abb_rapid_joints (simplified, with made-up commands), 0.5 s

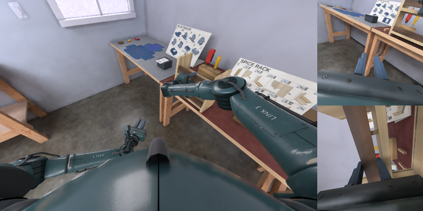R joints 79 2 -122 48 18 -99 32, 668 -215 988, 59 -81 0, 0 0 -100, 34. L joints 26 38 -84 99 -60 -55 -70, 463 102 810, 95 -24 -19, -25 -97 0, 20. Torso joints 436. Base. Head 0 49. Camera 107 0 1361, 66 0 -75, 0 -100 0
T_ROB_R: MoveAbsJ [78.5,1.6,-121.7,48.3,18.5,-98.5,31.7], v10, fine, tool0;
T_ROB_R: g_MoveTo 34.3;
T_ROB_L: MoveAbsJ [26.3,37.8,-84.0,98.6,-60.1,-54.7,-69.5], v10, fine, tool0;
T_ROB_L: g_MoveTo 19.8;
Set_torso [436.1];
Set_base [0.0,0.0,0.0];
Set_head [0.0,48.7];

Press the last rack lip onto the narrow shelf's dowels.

T_ROB_R: MoveAbsJ [78.7,1.5,-121.5,49.4,18.5,-99.6,31.9], v10, fine, tool0;
T_ROB_R: g_MoveTo 49.3;
T_ROB_L: MoveAbsJ [26.3,37.8,-84.0,98.7,-60.1,-54.7,-69.6], v10, fine, tool0;
Set_base [0.2,0.0,0.0];
Set_head [-0.1,48.6];
